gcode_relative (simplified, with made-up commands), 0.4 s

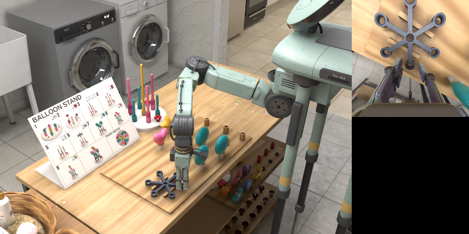R 379 437 54, 0 0 -100, 50 -87 0, 39. Base. Camera -307 1350 1068, 52 -66 -54, -79 -62 -1

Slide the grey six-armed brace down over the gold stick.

G91 G1 X0.0 Y0.4 Z-13.8 A0.4 B0.2 C0.0 S39.3
